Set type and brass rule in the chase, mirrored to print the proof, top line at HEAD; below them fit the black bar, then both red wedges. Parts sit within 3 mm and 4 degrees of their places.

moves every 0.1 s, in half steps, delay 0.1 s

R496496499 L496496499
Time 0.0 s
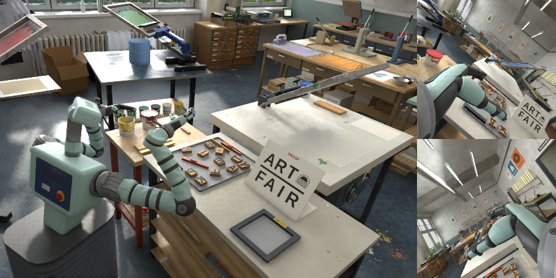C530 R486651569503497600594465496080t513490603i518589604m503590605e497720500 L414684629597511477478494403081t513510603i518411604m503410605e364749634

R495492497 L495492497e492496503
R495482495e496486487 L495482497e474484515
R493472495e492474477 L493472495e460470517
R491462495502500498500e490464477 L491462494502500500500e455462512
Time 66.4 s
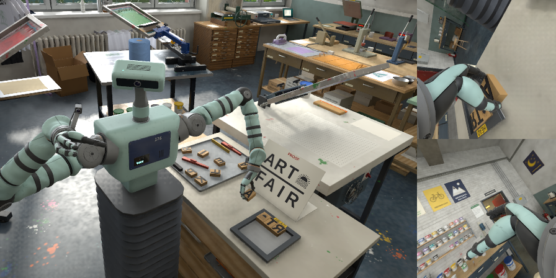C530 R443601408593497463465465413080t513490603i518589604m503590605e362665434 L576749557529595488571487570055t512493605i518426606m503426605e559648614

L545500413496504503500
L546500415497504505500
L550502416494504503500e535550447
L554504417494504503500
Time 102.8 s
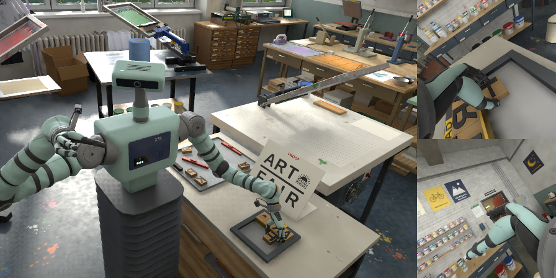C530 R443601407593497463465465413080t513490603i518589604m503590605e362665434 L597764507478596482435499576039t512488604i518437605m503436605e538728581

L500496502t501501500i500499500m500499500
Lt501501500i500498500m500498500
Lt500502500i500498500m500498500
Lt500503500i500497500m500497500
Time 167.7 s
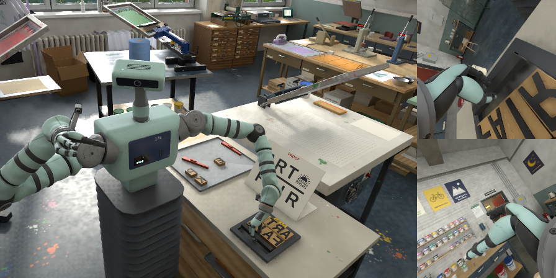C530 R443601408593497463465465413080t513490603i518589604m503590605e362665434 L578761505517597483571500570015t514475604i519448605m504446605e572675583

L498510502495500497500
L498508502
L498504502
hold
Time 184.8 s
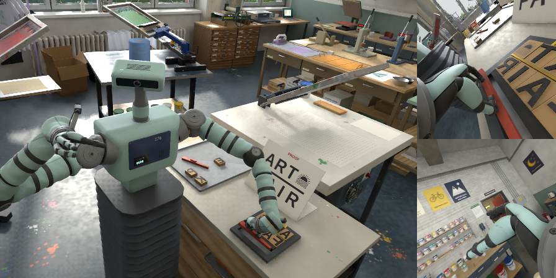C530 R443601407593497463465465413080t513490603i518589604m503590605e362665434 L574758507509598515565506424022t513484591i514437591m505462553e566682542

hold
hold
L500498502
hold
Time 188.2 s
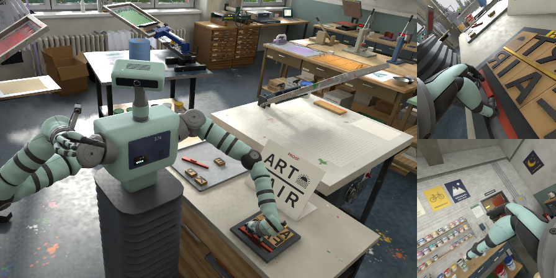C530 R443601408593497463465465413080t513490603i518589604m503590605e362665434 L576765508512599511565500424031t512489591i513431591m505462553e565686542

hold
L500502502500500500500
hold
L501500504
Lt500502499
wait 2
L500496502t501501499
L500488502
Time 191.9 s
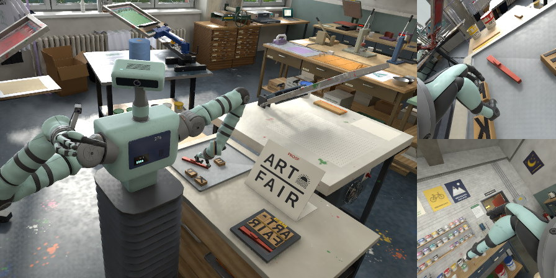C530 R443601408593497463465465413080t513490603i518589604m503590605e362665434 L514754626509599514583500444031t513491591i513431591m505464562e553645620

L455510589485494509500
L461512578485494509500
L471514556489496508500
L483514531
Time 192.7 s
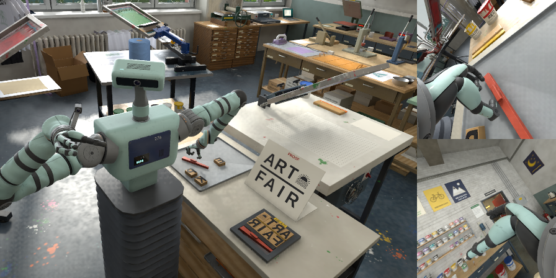C530 R443601408593497463465465413080t513490603i518589604m503590605e362665434 L502759650500600500586500449031t513491591i513431591m505464562e551651624

hold
hold
L500512500500500502500
L500524500
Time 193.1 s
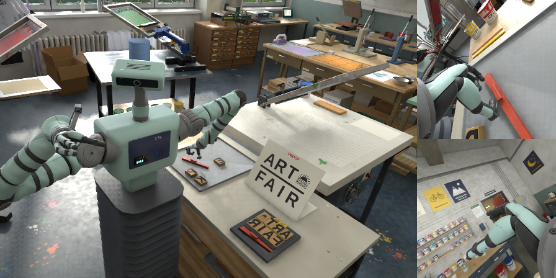C530 R443601408593497463465465413080t513490603i518589604m503590605e362665434 L502760650500600500586500449031t513491591i513431591m505464562e552652624

L500526500
L502524500t500497500i500503500
L500518500t501492500i501508500
L500510500t501490500
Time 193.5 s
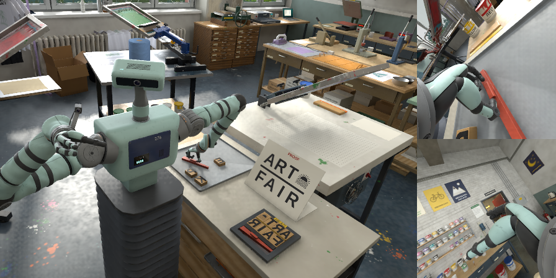C530 R443601408593497463465465413080t513490603i518589604m503590605e362665434 L502766650499600500586501449030t513490591i513432591m505464562e552656625

L500504500t500497499i500503499
Lt501496499i501504499m500500498
Lt501494499i501507498m500500497
hold
Lt501493499i501507499m500500497
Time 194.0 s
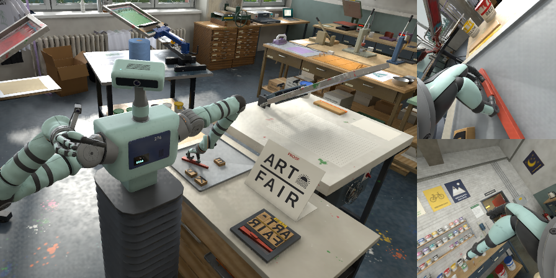C530 R443601408593497463465465413080t513490603i518589604m503590605e362665434 L502766650499600500586501449022t513485590i514437591m505464560e551658625

Lt501492499i501507499
Lm500500497
L500492500i501508498
L500480500
L500464500m500500498
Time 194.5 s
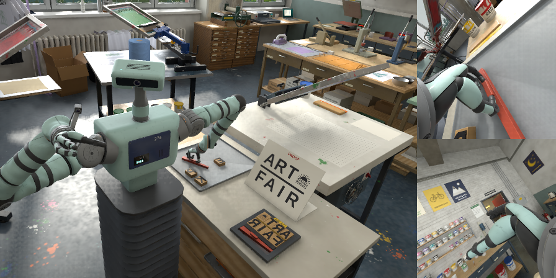C530 R443601408593497463465465413080t513490603i518589604m503590605e362665434 L502765650499600500586500448022t514485591i514437591m505464556e551658625

L500454498500498500500
L504460489502494500500
L510472478502490502500t500492498m500499498
L520480462505480503500
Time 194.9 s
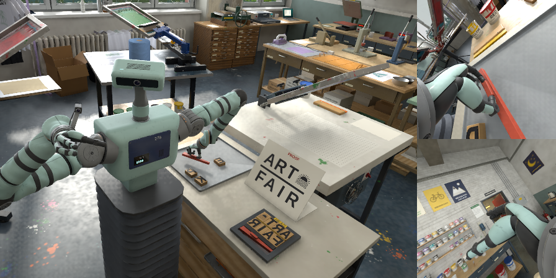C530 R443601408593497463464465413080t513490603i518589604m503590605e362665434 L503757649500600501587501451022t514485591i514437591m505464555e552649623

L529482446507472503500
L535482435505468503500
L534482431505464505500
L534484429505464505500
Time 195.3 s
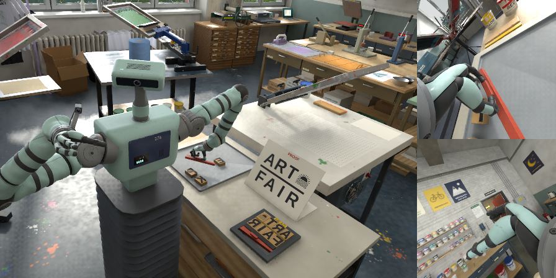C530 R443601408593497463465465413080t513490603i518589604m503590605e362665434 L509754636496600505596505471022t513485591i514437591m505463553e552642620

L536486429505464505500
L536486431503464506500
L536488431503464506500
L538488430503464506500
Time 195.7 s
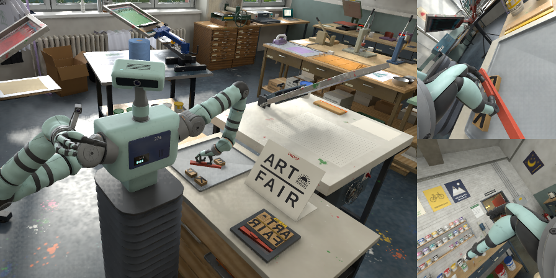C530 R443601408593497463465465413080t513490603i518589604m503590605e362665434 L518750619490599508599510502022t513485591i514437591m505463553e551638618

L538490430503464504500
L537492433503464504500
L535492433501464506500
L537492433501464504500
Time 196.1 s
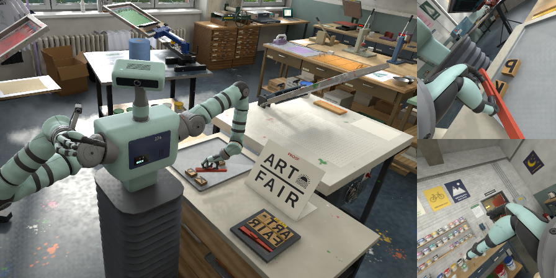C530 R443601408593497463465465413080t513490603i518589604m503590605e362665434 L525749605485599507596513526022t513485591i514437591m505463553e552638618

L537494433501464504500
L537494433501464504500
L537496433500464502500
L535496433498464502500
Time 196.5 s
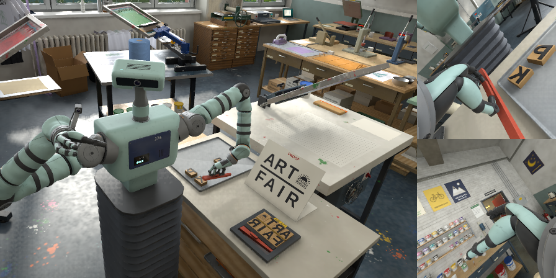C530 R443601408593497463465465413080t513490603i518589604m503590605e362665434 L534747590480598503584515551022t513485591i514437591m505463553e553640618

L535496433498464502500
L535498435500464500500
L535498435500464500500
L535498433498464500500
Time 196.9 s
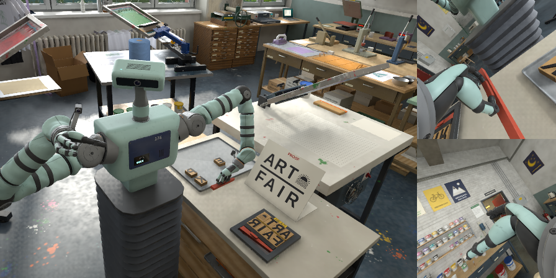C530 R443601408593497463465465413080t513490603i518589604m503590605e362665434 L542747574479598497567517572022t513485591i514437591m505463553e555642617

L535498433498464500500
L535498433500462498500
L535500433502462498500
L535500433500464498500
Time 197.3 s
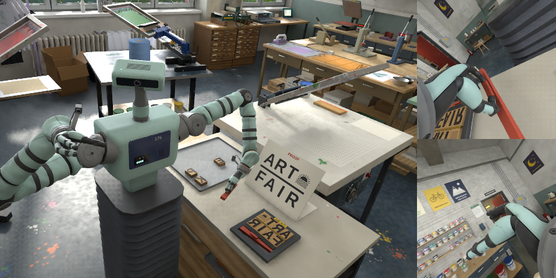C530 R443601408593497463465465413080t513490603i518589604m503590605e362665434 L551747557481598491541517589022t513485591i514437591m505463553e557647616

L533502433499464496500
L533502433501462496500e517518481
L534502431501462496500e517516483
L534502431501464496500
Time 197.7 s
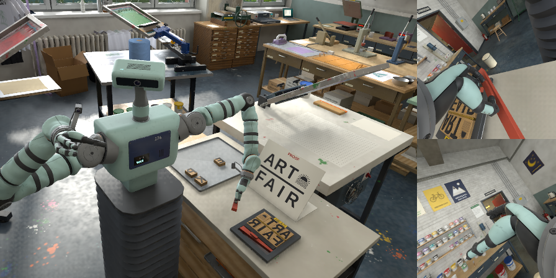C530 R443601408593497463465465413080t513490603i518589604m503590605e362665434 L559748542486598487515516598022t513485591i514437591m505463553e561651612

L535504433503464495500
L534504431503462493500
L534504429503462493500
L534504431505464495500
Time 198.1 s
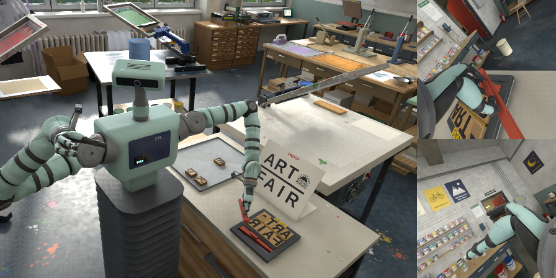C530 R443601408593497463465465413080t513490603i518589604m503590605e362665434 L566750528492599486492513599022t513485591i514437591m505463553e564656609

L534506431505464495500
L534508429505462495500
L534510431505462495500
L534510431505462495500
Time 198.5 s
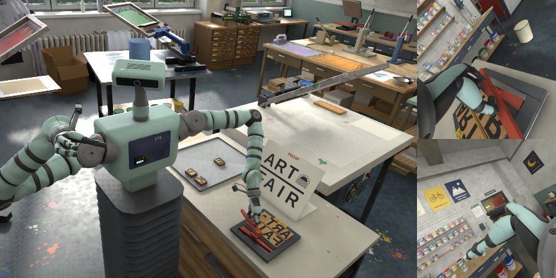C530 R443601408593497463465465413080t513490603i518589604m503590605e362665434 L574752513498599489465509593022t513485591i514437591m505463553e569664599

L534512431505464495500
L531514436505466495500e512538431
L526514443506468497500
L519516458504476497500
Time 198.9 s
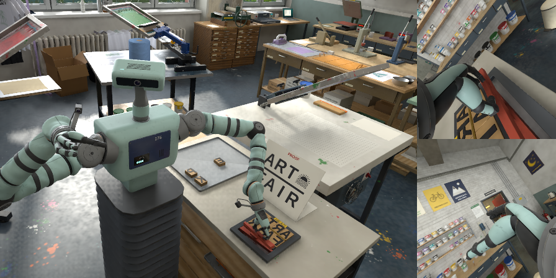C530 R443601408593497463465465413080t513490603i518589604m503590605e362665434 L581755498502600494442506581022t513485591i514437591m505463553e572673585

L512514476502486498500
L506508491
L502500498500498498500
hold
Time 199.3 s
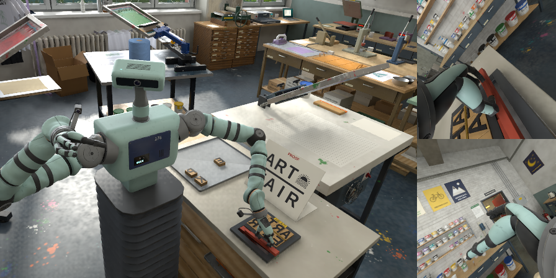C530 R443601408593497463465465413080t513490603i518589604m503590605e362665434 L584758493503600496435505576022t513485591i514437591m505463553e572678577

hold
L496504503500500498500
L494512503497500496500
L494514503
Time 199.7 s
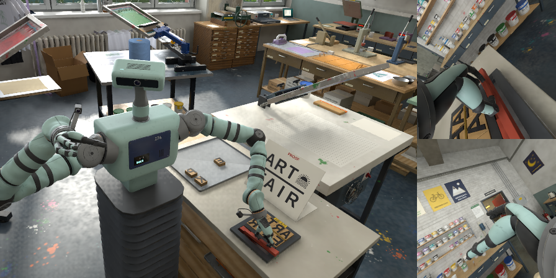C530 R443601407593497463465465413080t513490603i518589604m503590605e362665434 L583760493504600495435507576022t513485591i514437591m505463553e572680577

L497514505
L497510505
L495504507
L488500514
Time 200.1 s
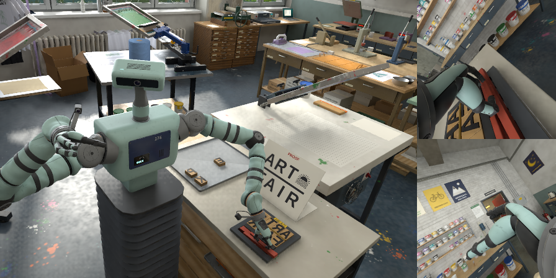C530 R443601408593497463465465413080t513490603i518589604m503590605e362665434 L583763494505600495435507575022t513485591i514437591m505463553e571682577

L481498520
L480498522
L481498522
L485498517
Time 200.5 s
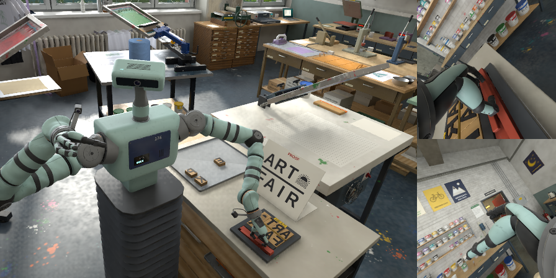C530 R443601408593497463465465413080t513490603i518589604m503590605e362665434 L579763498505600495435507575022t513485591i514437591m505463553e571682581

L490500512
L493498507
L495498505
L499502504502500502500
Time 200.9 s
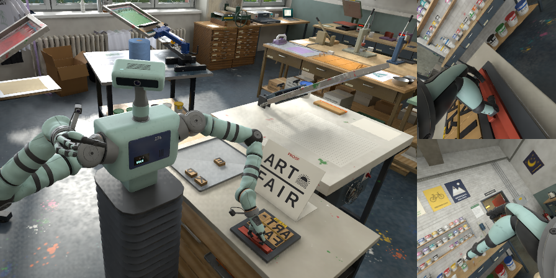C530 R443601407593497463465465413080t513490603i518589604m503590605e362665434 L577763500505600495435507575022t513485591i514437591m505463553e571682583

L500506502505500503500
L500508500505500505500
L500506500505500505500
L500504500505500503500
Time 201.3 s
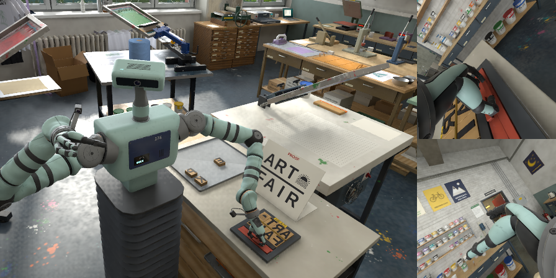C530 R443601408593497463465465413080t513490603i518589604m503590605e362665434 L577765500502600498435503576022t513484591i514437591m505463553e571682581

L500504500
hold
hold
hold
L500498502
